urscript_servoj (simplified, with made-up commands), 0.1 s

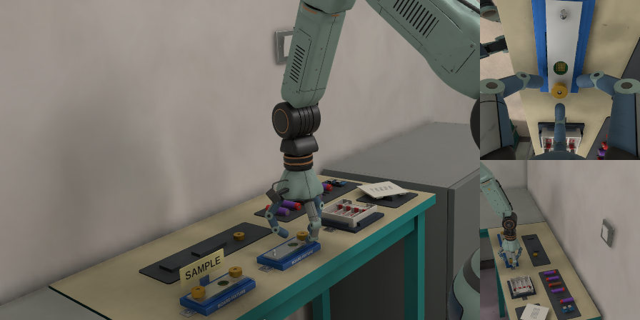R joints 28 34 115 9 24 13, 371 -214 28, 0 0 -100, 66 -76 0, 54, tips 0 -35 136, 31 18 136, -30 17 136. Torso joints 275. Base. Camera 53 842 485, 38 -89 -25, -93 -37 -8
servoj([0.4942, 0.5908, 2.0071, 0.1615, 0.4235, 0.2186])
rq_move(158)
set_thumb([0.000, -0.035, 0.136])
set_index([0.031, 0.018, 0.136])
set_middle([-0.030, 0.017, 0.136])
set_torso([0.275])
set_base([0.000, 0.000, 0.0000])

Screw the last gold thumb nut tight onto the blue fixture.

servoj([0.4829, 0.5799, 1.9548, 0.1402, 0.4857, 0.0645])
rq_move(157)
set_middle([-0.031, 0.018, 0.136])
